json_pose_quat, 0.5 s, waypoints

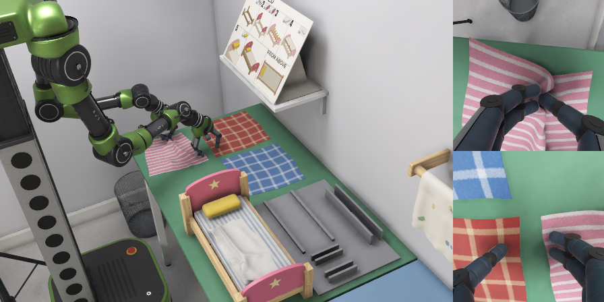R 547 12 17, 13 0 -99, -99 0 -13, 53, tips 0 -36 146, 12 35 147, -12 34 147. L 413 174 20, -4 0 -100, 100 1 -4, 0, tips 0 22 143, 12 6 144, -12 7 143. Base. Camera 22 -1592 1292, 28 74 -61, 91 -41 -8
{"right": {"position": [0.547, 0.012, 0.017], "rotation": [0.047, -0.707, 0.705, -0.045], "gripper": 0.053, "thumb": [0.000, -0.036, 0.146], "index": [0.012, 0.035, 0.147], "middle": [-0.012, 0.034, 0.147]}, "left": {"position": [0.413, 0.174, 0.020], "rotation": [0.013, -0.703, -0.711, 0.012], "gripper": 0.000, "thumb": [0.000, 0.022, 0.143], "index": [0.012, 0.006, 0.144], "middle": [-0.012, 0.007, 0.143]}, "base": [0.000, 0.000, 0.000]}

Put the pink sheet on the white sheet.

{"right": {"position": [0.496, 0.012, 0.034], "rotation": [0.025, -0.710, 0.703, -0.028], "gripper": 0.054, "middle": [-0.012, 0.035, 0.147]}, "left": {"position": [0.412, 0.174, 0.020], "thumb": [0.000, 0.006, 0.137], "index": [0.012, 0.017, 0.138], "middle": [-0.012, 0.016, 0.137]}}
